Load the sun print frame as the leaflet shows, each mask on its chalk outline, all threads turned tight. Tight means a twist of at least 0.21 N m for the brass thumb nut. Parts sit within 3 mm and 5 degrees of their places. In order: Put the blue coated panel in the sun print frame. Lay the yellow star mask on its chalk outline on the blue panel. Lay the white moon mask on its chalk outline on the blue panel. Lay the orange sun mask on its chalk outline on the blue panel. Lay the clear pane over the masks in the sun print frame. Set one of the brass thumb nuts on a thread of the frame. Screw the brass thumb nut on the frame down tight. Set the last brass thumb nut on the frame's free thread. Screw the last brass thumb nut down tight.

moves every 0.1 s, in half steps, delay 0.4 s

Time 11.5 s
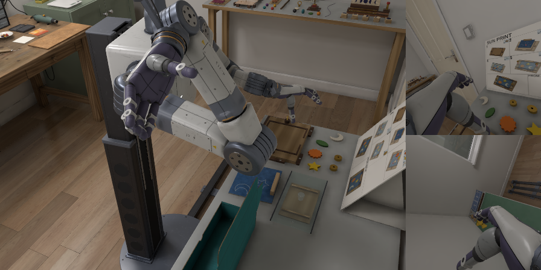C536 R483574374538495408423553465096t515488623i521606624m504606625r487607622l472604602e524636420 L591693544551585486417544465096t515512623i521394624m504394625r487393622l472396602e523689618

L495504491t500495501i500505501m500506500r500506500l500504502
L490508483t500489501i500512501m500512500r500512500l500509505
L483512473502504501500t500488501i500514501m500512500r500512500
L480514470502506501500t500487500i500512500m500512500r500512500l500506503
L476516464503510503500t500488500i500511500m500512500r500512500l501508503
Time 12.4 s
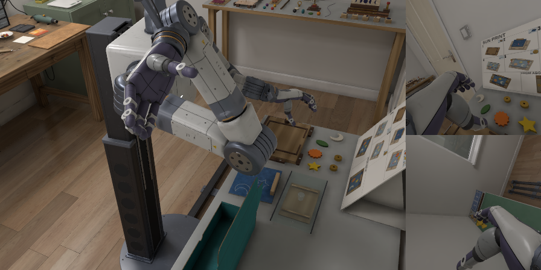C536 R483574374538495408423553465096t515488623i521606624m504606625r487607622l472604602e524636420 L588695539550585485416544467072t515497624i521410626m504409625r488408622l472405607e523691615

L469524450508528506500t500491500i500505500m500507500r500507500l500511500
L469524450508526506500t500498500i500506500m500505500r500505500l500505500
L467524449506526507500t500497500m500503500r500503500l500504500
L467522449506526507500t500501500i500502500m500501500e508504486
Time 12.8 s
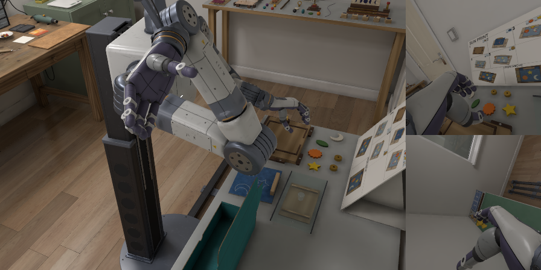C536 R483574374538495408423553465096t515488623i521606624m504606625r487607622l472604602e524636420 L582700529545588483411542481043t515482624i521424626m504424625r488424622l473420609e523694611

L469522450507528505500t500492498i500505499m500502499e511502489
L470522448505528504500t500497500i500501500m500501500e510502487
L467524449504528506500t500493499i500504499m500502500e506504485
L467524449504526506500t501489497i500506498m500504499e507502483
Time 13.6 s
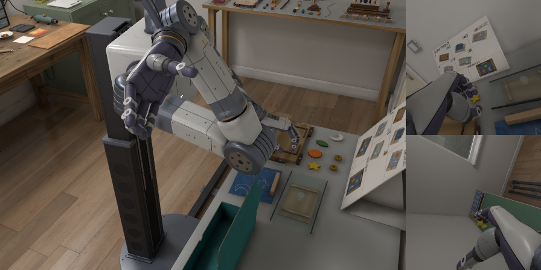C536 R483574374538495408423553465096t515488623i521606624m504606625r487607622l472604602e524636420 L568709509531592477408535519023t515472624i521435625m504432625r488431622l473429609e525696605

L475518461501514503500
L477516467499510502500
L481514473
L486510477500502500500
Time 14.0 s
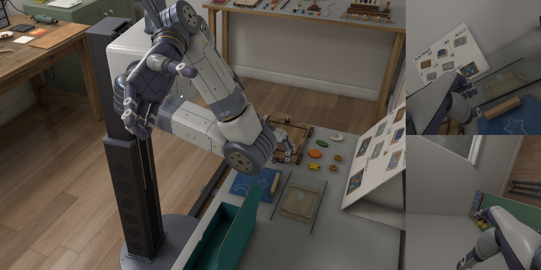C536 R483574374538495408423553465096t515488623i521606624m504606625r487607622l472604602e524636420 L562714499524594475412532535027t515474624i521432625m504432625r488431622l473429609e527697602

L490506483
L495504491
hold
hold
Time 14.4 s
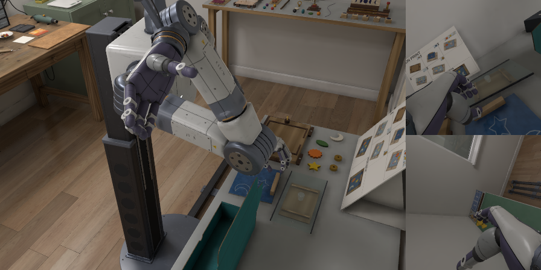C536 R483574374538495408423553465096t515488623i521606624m504606625r487607622l472604602e524636420 L557717492522594473414532540027t515474624i521432625m504432625r488431622l473429609e526699597

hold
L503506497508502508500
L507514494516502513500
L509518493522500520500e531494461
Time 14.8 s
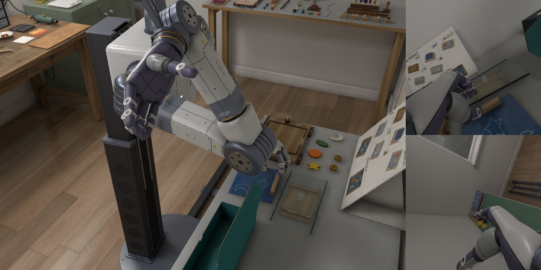C536 R483574374538495408423553465096t515488623i521606624m504606625r487607622l472604602e524636420 L556718491522594474414531540027t515474624i521432625m504432625r488431622l473429609e525700595

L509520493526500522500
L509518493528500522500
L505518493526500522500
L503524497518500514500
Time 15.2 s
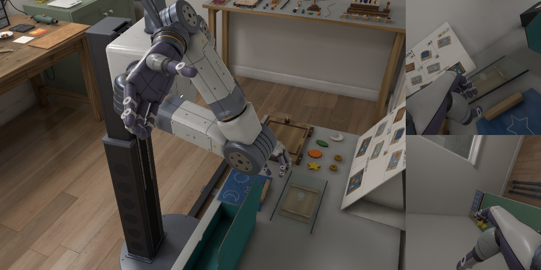C536 R483574374538495408423553465096t515488623i521606624m504606625r487607622l472604602e524636420 L557720490516597480413524543027t515474624i521432625m504432625r488431622l473429609e527700593

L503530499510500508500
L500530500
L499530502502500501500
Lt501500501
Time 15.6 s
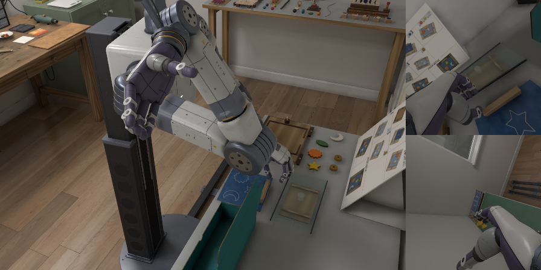C536 R483574374538495408423553465096t515488623i521606624m504606625r487607622l472604602e524636420 L558724490502600497411503545027t515474624i521432625m504432625r488431622l473429609e532699584

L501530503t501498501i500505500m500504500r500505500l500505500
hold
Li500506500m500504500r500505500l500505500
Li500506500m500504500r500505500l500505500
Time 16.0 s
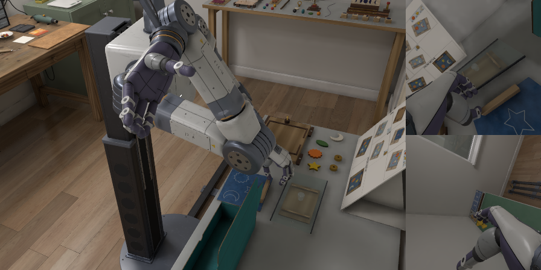C536 R482574374538495408423553465096t515488623i521606624m504606625r487607622l472604602e524636420 L558726489500600499411500546027t514474623i521432625m504432625r488431622l473429609e533699582

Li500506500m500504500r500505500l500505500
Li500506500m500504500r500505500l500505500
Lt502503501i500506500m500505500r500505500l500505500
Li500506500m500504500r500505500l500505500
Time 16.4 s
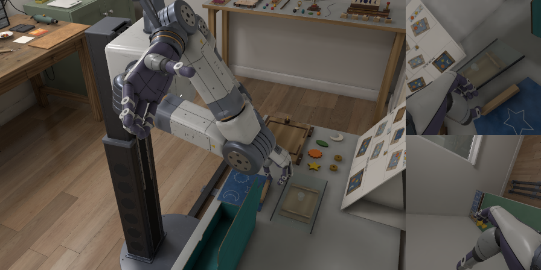C536 R482574374538495408423553465096t515488623i521606624m504606625r487607622l472604602e524636420 L558726489499600500411499546021t513474623i521438626m504436625r488437622l473434609e533699581

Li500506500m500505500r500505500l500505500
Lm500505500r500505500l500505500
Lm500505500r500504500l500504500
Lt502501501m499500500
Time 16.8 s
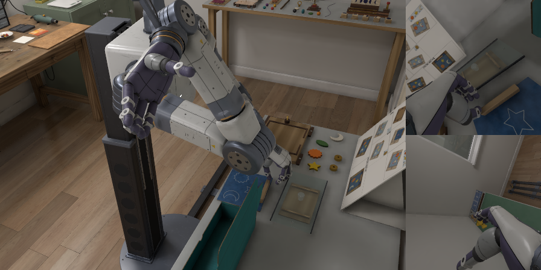C536 R482574374538495408423553465096t515488623i521606624m504606625r487607622l472604602e524636420 L558726489499600500411499546015t513474623i521445626m504442625r488443622l472441609e533699581

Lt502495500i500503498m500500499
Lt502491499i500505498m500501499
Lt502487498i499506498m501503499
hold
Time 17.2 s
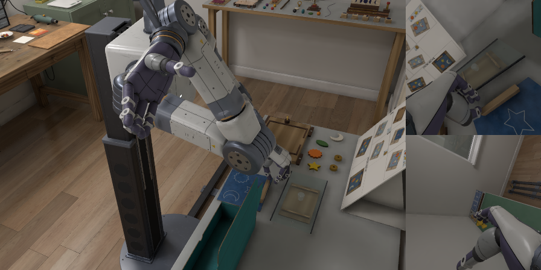C536 R482574374538495408423553465096t515488623i521606624m504606625r487607622l472604602e524636420 L558726489499600500411499546011t514474623i521450626m504447625r488448622l472446609e533699581

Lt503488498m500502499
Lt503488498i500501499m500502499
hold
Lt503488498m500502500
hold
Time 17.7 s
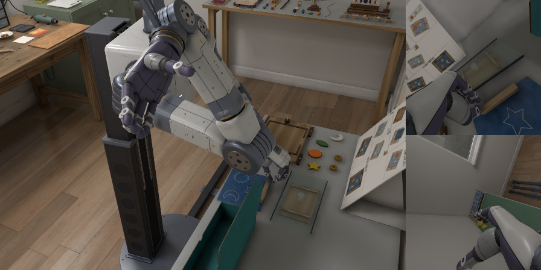C536 R482574374538495408423553465096t515488623i521606624m504606625r487607622l472604602e524636420 L557726489499600500411499546004t513471623i520455624m504449624r488449622l472447609e533699581

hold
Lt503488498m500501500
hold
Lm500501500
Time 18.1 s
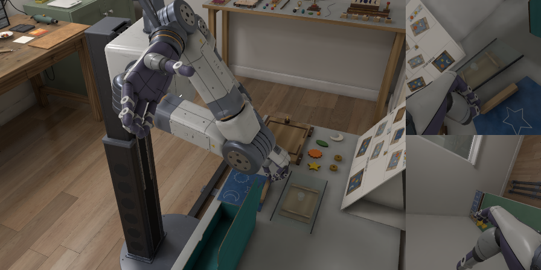C536 R482574374538495408423553465096t515488623i521606624m504606625r487607622l472604602e524636420 L557726489499600500411499546000t513470623i520459622m504451623r488449622l472447609e533699582

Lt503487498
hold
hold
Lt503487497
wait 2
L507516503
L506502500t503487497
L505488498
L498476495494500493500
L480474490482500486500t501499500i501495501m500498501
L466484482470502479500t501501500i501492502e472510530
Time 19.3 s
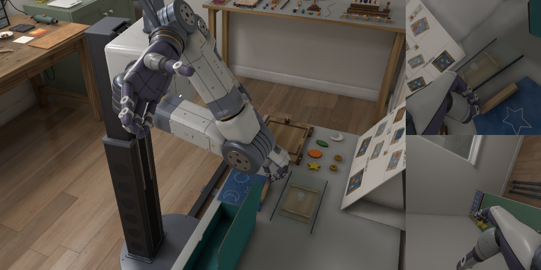C536 R482574374538495408423553465096t515488623i521606624m504606625r487607622l472604602e524636420 L557726490498600500411498546000t514469623i520459622m504453623r488449622l472447609e533699581

L460494477465502475500t501503501i501490503m500494502r500496500l500496500e461514536
L462498476465502475500t501506501i501484503m500488501r500489500l500492500e458514532
L468500478473502482500t501508501i501479501m500487500r500484501l500486500
L475500483483502489500i500484500m500489500r500490500l500490500
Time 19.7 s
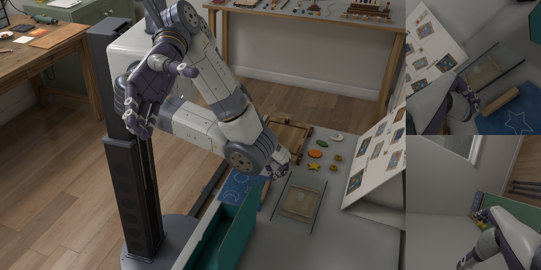C536 R483574374538495408423553465096t515488623i521606624m504606625r487607622l472604602e524636420 L557722488503600496411504545000t514465623i520456623m504453624r488449622l472447609e532699582

L487500490i500490499m500490500r500492500l500492500
L493500495l500495500
L500500500
hold
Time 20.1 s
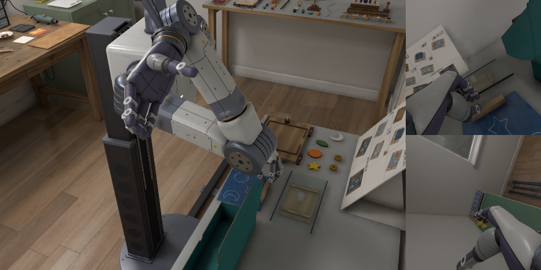C536 R483574374538495408423553465096t515488623i521606624m504606625r487607622l472604602e524636420 L550721483518595474414528543014t515471624i521442626m504442625r488440622l472440609e524702588

hold
hold
hold
L503502499
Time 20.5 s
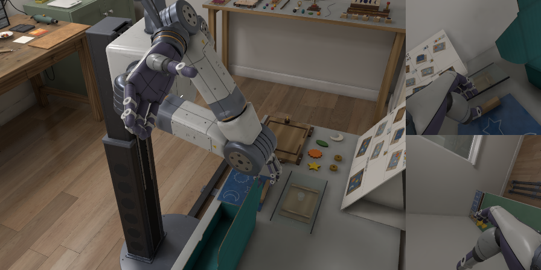C536 R483574374538495408423553465096t515488623i521606624m504606625r487607622l472604602e524636420 L548721481520594471415531542027t515474624i521433625m504432625r487432622l472431609e523703588

hold
hold
hold
L498504499510498506500
L499508497521498513500
